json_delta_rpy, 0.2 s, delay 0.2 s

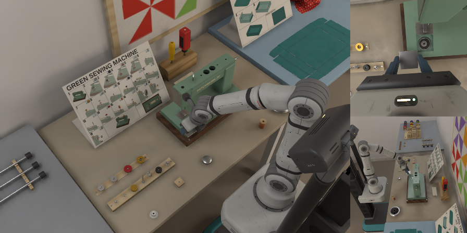R 453 108 887, 36 0 -93, -1 -100 0, 51. Base. Camera -146 721 2079, 45 -41 -79, -67 -75 0

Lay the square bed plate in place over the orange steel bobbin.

{"arm": {"position": {"x": 11.4, "y": -12.8, "z": -4.8}, "rotation": {"roll": 0.4, "pitch": 0.3, "yaw": 0.1}, "grip": 0.37}}
